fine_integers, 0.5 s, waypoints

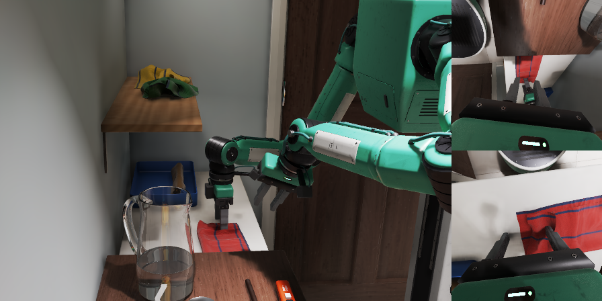R 510 -92 14, -1 1 -100, -7 100 1, 79. L 434 155 178, 31 -42 -85, 94 1 34, 30. Base. Camera 639 1175 618, -10 -95 -30, -99 10 2
50980,-9170,1410,1140,-31315,-128,7944,43372,15545,17781,18945,17661,-830,3014,0,0,0

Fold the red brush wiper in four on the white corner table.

50967,-9197,1260,1134,-31328,-127,7951,43372,15550,17774,18945,17660,-831,3014,-3,-8,-3
